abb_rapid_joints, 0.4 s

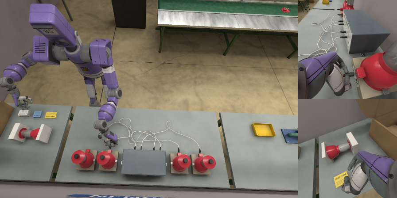R joints -11 52 39 119 77 -80 56, 341 -369 172, -2 70 -72, 74 -47 -48, 11, tips 17 28 106, 17 66 108, 6 43 74, -10 40 66. L joints 49 13 -16 80 -5 -87 122, 607 252 52, 54 -27 -80, 10 -92 37, 1, tips 16 -34 106, 19 -56 108, 6 -45 65, -10 -43 57. Torso joints 478. Base. Camera 833 515 1254, -48 1 -88, -3 100 3
T_ROB_R: MoveAbsJ [-10.7,52.4,39.4,119.1,77.3,-79.9,55.8], vmax, fine, tool0;
T_ROB_R: g_MoveTo 11.3;
T_ROB_R: Set_thumb [17.1,28.2,106.2];
T_ROB_R: Set_index [17.4,65.8,107.6];
T_ROB_R: Set_middle [6.3,43.2,73.7];
T_ROB_R: Set_ring [-10.1,40.2,65.6];
T_ROB_L: MoveAbsJ [48.8,13.5,-15.6,80.1,-5.1,-86.7,121.9], vmax, fine, tool0;
T_ROB_L: g_MoveTo 1.1;
T_ROB_L: Set_thumb [16.3,-34.2,106.5];
T_ROB_L: Set_index [19.1,-56.0,108.5];
T_ROB_L: Set_middle [6.4,-44.6,64.6];
T_ROB_L: Set_ring [-10.4,-42.8,57.4];
Set_torso [477.7];
Set_base [0.0,0.0,0.0];

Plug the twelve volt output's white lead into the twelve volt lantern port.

T_ROB_R: MoveAbsJ [-10.6,52.4,39.3,119.0,77.3,-79.9,55.8], vmax, fine, tool0;
T_ROB_R: g_MoveTo 11.6;
T_ROB_R: Set_thumb [17.0,28.4,106.2];
T_ROB_R: Set_index [17.2,65.5,107.5];
T_ROB_R: Set_middle [6.3,43.3,74.0];
T_ROB_R: Set_ring [-10.2,40.5,65.1];
T_ROB_L: MoveAbsJ [49.2,13.2,-15.7,79.4,-5.2,-86.5,121.9], vmax, fine, tool0;
T_ROB_L: g_MoveTo 0.5;
T_ROB_L: Set_thumb [21.2,-60.5,88.4];
T_ROB_L: Set_index [24.5,-31.9,88.6];
T_ROB_L: Set_middle [6.5,-44.6,63.1];
T_ROB_L: Set_ring [-10.4,-41.8,57.4];
